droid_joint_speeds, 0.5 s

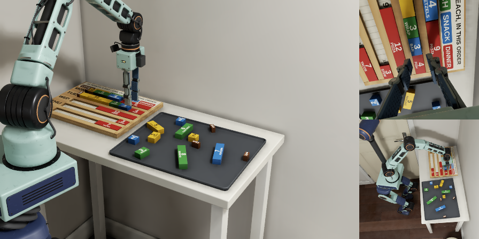R joints -29 40 -13 88 11 54 85, 550 189 71, -1 0 -100, 95 30 0, 35. Torso joints 303. Base. Camera -548 -1069 845, 65 60 -46, 69 -73 1

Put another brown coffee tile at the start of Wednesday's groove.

[0.49, 0.05, 0.10, -0.14, -0.08, 0.07, -0.88, 0.74, 0.000, 0.000, 0.000, 0.000]
